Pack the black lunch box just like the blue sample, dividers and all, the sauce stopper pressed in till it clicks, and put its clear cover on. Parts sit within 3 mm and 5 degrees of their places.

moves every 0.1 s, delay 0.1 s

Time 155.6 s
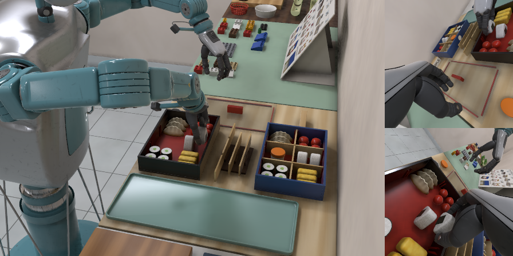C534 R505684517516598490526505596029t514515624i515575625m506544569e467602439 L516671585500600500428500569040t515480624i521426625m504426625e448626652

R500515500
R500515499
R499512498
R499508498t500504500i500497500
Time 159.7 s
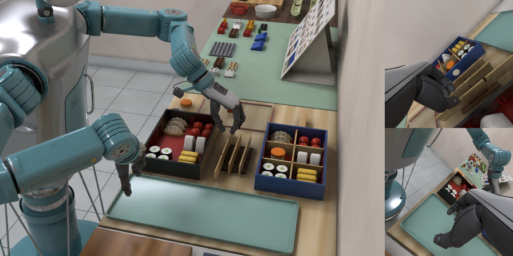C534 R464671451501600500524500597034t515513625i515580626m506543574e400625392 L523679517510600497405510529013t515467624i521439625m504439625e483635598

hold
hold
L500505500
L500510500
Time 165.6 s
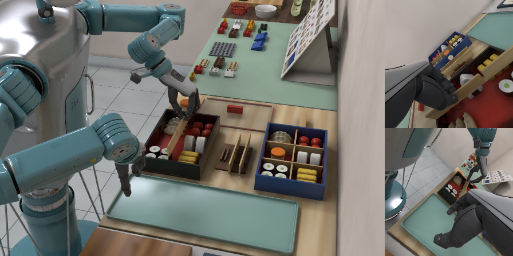C534 R464671451500600499524500597034t515513625i515580626m506543574e400625392 L493675527505600497403506524000t515462624i521447625m505446625e482634607

L500508500
L500510500
L500510500
L500507500
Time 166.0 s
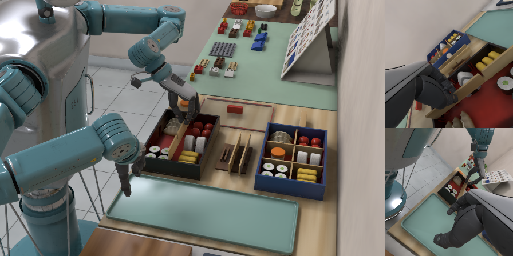C534 R464671451500600499524500597034t515513625i515580626m506543574e400625392 L493679527505600497403506524000t515461624i521447625m505446625e481636607

L500504500
hold
hold
hold
L500502500
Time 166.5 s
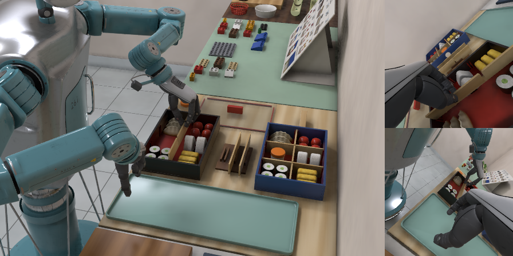C534 R464671451500600499524500597034t515513625i515580626m506543574e400625392 L493680527505600497403506524000t515461624i521447625m505446625e481637607

L500505500
L500508500
L500509500
L500510500
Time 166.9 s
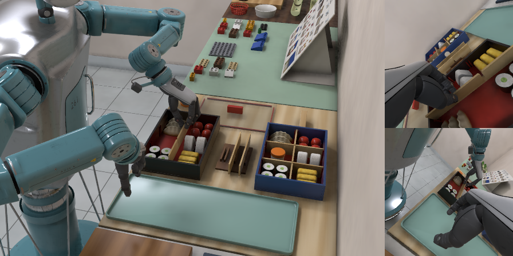C534 R464671451500600499524500597034t515513625i515580626m506543574e400625392 L493682527505600497403506524000t515461624i521447625m505446625e481638607

L500511500
L500509500
L500506500t502494498i499505498
L500503500t501498500i500502500m500501500
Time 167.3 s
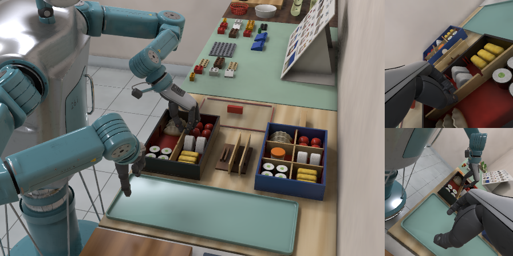C534 R464671451500600499524500597034t515513625i515580626m506543574e400625392 L493686527505600497403506524000t515461624i521447625m505446625e480641607

Lt500501500i500499500m500499500
Lt500501500i500499500m500498500
Lt500502500i500498500m500498500
Li500498500m500498500
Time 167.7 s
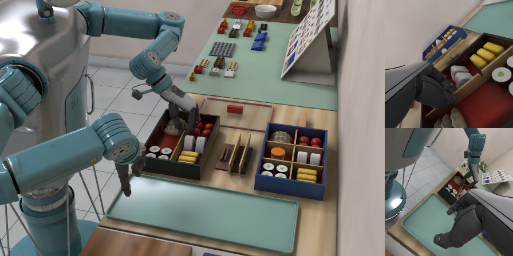C534 R464671451500600499524500597034t515513625i515580626m506543574e400625392 L493687527505600497403506524003t516463625i521446626m505445626e480641607

hold
Li500498500m500499500
L500499500m500499500
L500496500e501494499
L500492500501500500500t499500500
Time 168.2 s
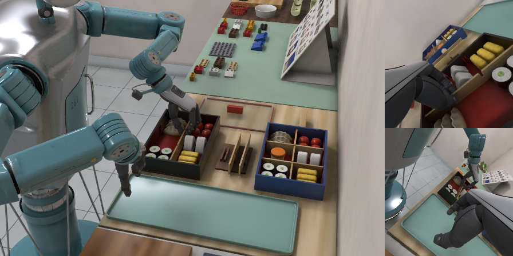C534 R464671451500600499524500597034t515513625i515580626m506543574e400625392 L493687527505600497403506524006t516464625i521443626m505443626e480641607

L500489500
L500487500
L500489500
L500492500
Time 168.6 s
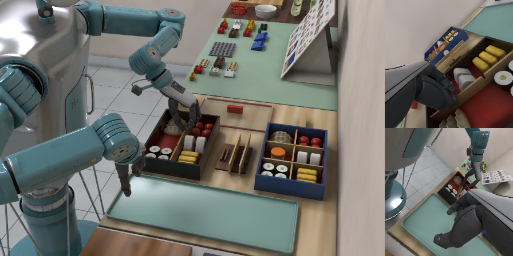C534 R464671451500600499524500597034t515513625i515580626m506543574e400625392 L493683527505600498403506524007t515464625i521443626m505442626e481638607

L500496500
hold
hold
Ri500502500
Rt500494501i501508501m499501511
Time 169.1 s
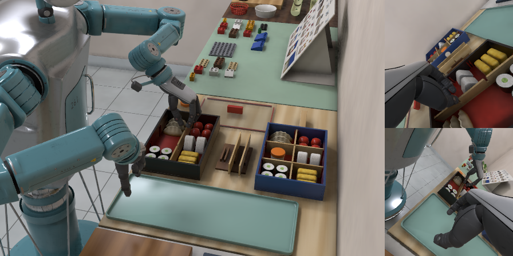C534 R464671451500600499524500597034t515513625i515580626m506543574e400625392 L493680527505600498403506524007t515464625i521443626m505442626e481637607

Rt500485501i503517501m499509532
Rt500479499i505519500m498537547
Rt500481497i503515498m499560538
Ri502509497m499554519
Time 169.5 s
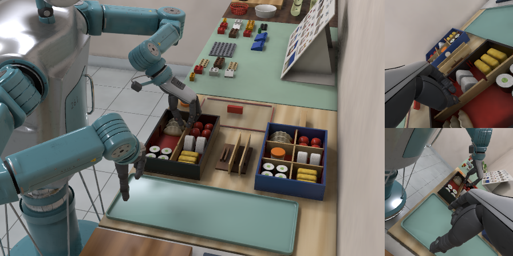C534 R464671451500600499524500597069t515496625i519599626m505562616e400625392 L493680527505600498403506524007t515464625i521443626m505442626e481637607

Ri502505498
Ri502503499
hold
Rm500501500
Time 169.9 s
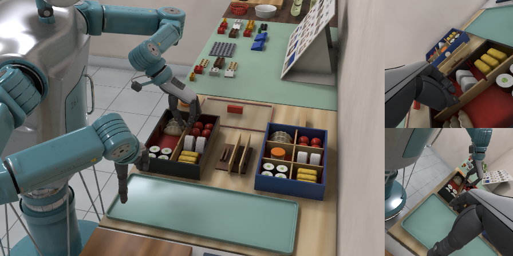C534 R464671451500600499524500597096t515488623i521606624m504606625e400625392 L493681527505600498403506524007t515464625i521443626m505442626e481637607

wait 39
Rt500510502i500491502m500496500 L506499496t500503500i500497500m500497500
Rt500516502i500486502m500491500 L514499490500500501500i500496500m500496500
Rt500517502i500485501m500488500 L527499481500501501500t500503500
Rt500513500i500489500m500488500 L538499474500502502500e505494479
